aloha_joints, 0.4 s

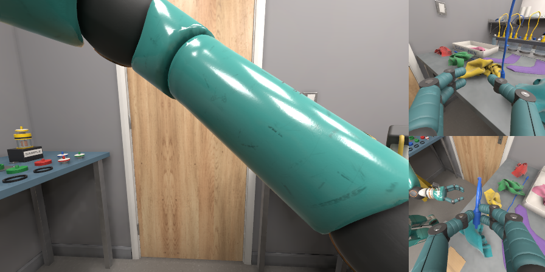R joints 104 114 -81 92 -40 74 -139, 432 -434 358, 45 54 -71, 77 -64 0, 6, tips 0 -12 144, 12 11 146, -12 12 146. L joints 106 11 -110 98 -7 -68 -143, 482 -225 129, 77 -62 -16, -63 -78 -1, 39, tips 0 28 145, 12 -27 147, -12 -27 147. Torso joints 477. Base. Camera 198 22 241, 96 24 -14, 24 -97 0
[1.853, 0.193, -1.920, 1.717, -0.117, -1.188, -2.504, 0.31, 0.000, 0.028, 0.145, 0.012, -0.027, 0.147, -0.012, -0.027, 0.147, 1.823, 1.988, -1.410, 1.601, -0.691, 1.293, -2.418, 0.05, 0.000, -0.012, 0.144, 0.012, 0.011, 0.146, -0.012, 0.012, 0.146, 0.477, 0.000, 0.000, 0.000]

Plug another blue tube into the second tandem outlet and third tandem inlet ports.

[1.834, 0.137, -1.919, 1.667, -0.124, -1.178, -2.503, 0.31, 0.000, 0.029, 0.145, 0.012, -0.027, 0.147, -0.012, -0.028, 0.147, 1.857, 1.951, -1.342, 1.532, -0.715, 1.386, -2.361, 0.00, 0.000, 0.013, 0.130, 0.012, -0.009, 0.137, -0.012, -0.011, 0.136, 0.477, 0.000, 0.000, 0.000]
